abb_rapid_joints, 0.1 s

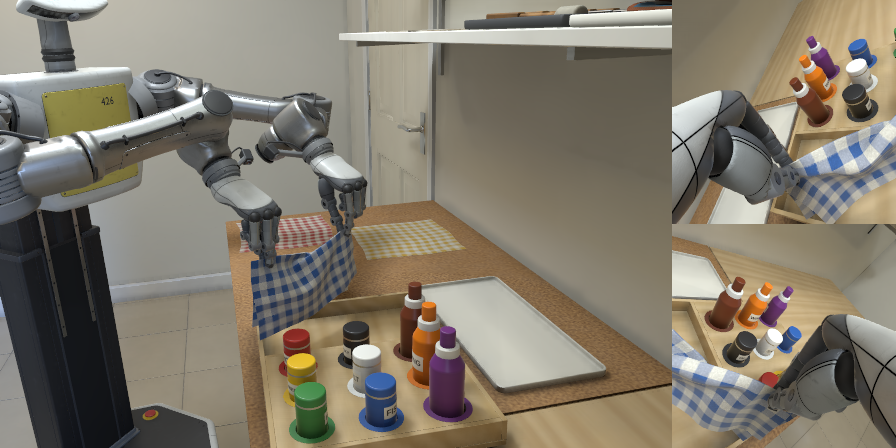R joints 73 48 -60 108 -136 95 -96, 638 -121 207, 9 -2 -100, 96 -27 9, 0, tips 17 44 135, 18 56 136, 7 49 68, -11 46 60. L joints 68 46 -68 112 40 -72 68, 691 70 206, 9 -2 -100, -96 27 -9, 0, tips 17 -43 134, 18 -58 135, 7 -48 68, -11 -46 60. Torso joints 733. Base. Camera 1177 -867 568, -45 84 -32, 89 46 -4
T_ROB_R: MoveAbsJ [72.7,47.9,-59.9,107.8,-135.9,94.7,-96.3], vmax, fine, tool0;
T_ROB_R: g_MoveTo 0.0;
T_ROB_R: Set_thumb [17.3,43.7,135.5];
T_ROB_R: Set_index [18.1,55.8,135.8];
T_ROB_R: Set_middle [7.0,48.5,67.6];
T_ROB_R: Set_ring [-10.8,46.2,60.1];
T_ROB_L: MoveAbsJ [67.9,46.3,-68.0,112.0,40.4,-71.5,68.3], vmax, fine, tool0;
T_ROB_L: g_MoveTo 0.0;
T_ROB_L: Set_thumb [17.4,-43.2,133.8];
T_ROB_L: Set_index [17.7,-57.8,135.1];
T_ROB_L: Set_middle [6.9,-48.4,67.5];
T_ROB_L: Set_ring [-10.9,-46.2,60.2];
Set_torso [732.8];
Set_base [0.0,0.0,0.0];

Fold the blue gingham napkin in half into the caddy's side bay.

T_ROB_R: MoveAbsJ [73.8,45.1,-60.4,105.0,-137.0,99.0,-92.0], vmax, fine, tool0;
T_ROB_R: Set_thumb [22.0,80.6,117.7];
T_ROB_R: Set_index [24.8,21.1,116.7];
T_ROB_R: Set_middle [7.0,48.0,68.0];
T_ROB_R: Set_ring [-10.8,46.0,60.4];
T_ROB_L: MoveAbsJ [69.0,46.2,-68.0,106.6,44.2,-63.9,59.6], vmax, fine, tool0;
T_ROB_L: Set_thumb [20.3,-73.1,118.8];
T_ROB_L: Set_index [23.7,-26.8,119.1];
T_ROB_L: Set_ring [-10.9,-46.3,60.2];
